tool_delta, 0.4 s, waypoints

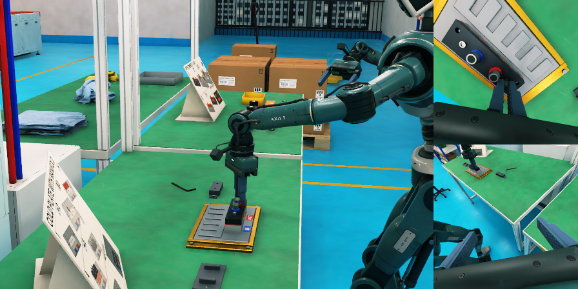R 459 356 2249, -56 57 -60, -73 0 69, 110. L 73 553 1519, 0 100 0, -38 0 92, 8. Base. Camera 626, 0 26 97, 100 -2 0

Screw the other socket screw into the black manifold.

R500500500 L500505500500499419515 B500500500
